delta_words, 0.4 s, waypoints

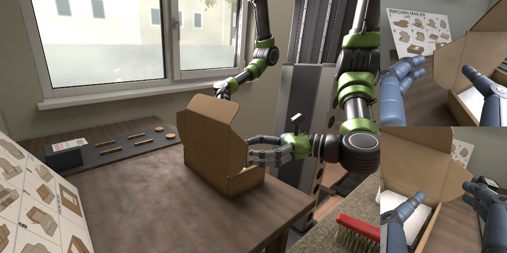R 48 228 763, -67 15 -73, -73 -34 60, 62, tips 0 -40 146, 12 39 146, -12 39 147. L 151 235 474, -100 9 -3, -3 1 100, 61, tips 0 40 146, 12 -39 147, -12 -39 147. Base. Camera 410, -1 34 94, 100 2 0

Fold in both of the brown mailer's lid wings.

R left 48 down 7 away 10 tipnear 11 ccw 13 tipright 12 close 1t500500500i500500500m500499500 L left 31 down 2 away 17 ccw 8 open 1t500500500i500500500m500500500 B500500500
